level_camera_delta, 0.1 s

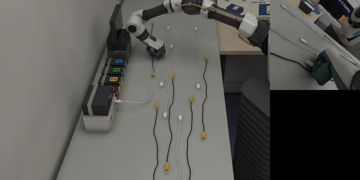R 39 969 1512, 1 100 2, 98 -1 -18, 0, tips 17 37 106, 19 52 107, 7 44 70, -10 40 62, -22 39 56. Base. Camera 1815, -5 62 79, 100 8 0

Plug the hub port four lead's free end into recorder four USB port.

R500499500t501504498i501497498m500500500r500500500l500500500 B500500500
